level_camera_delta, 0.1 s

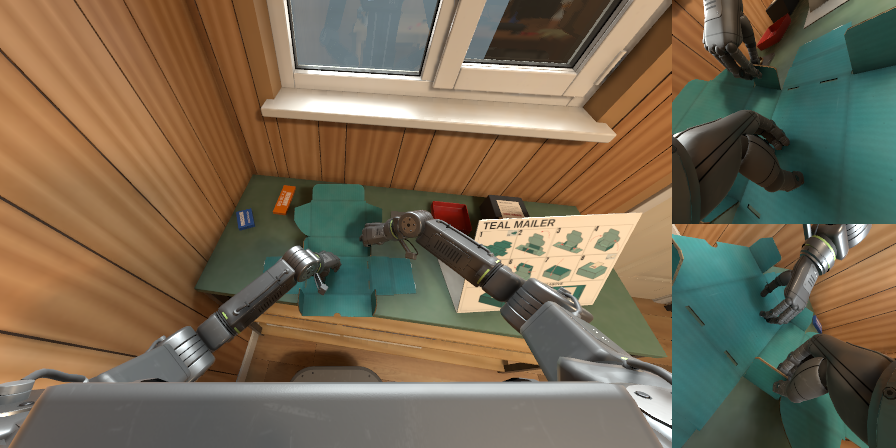R 111 655 399, 1 94 33, -100 1 -1, 0, tips 11 33 104, 18 44 105, 4 44 105, -10 38 103, -23 40 92. L -21 705 314, -3 100 -4, -69 -6 -72, 38, tips 13 -13 105, 17 -63 105, 3 -65 104, -10 -66 102, -23 -67 92. Base. Head 0 54. Camera 721, 0 81 59, 100 0 0

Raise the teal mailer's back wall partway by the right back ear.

R500501499499500500500t503514495i499492497m500495497r500500500l500500500 L498512499498500503511t500500500i501485501m499495503l500500500 B500500500 E500500
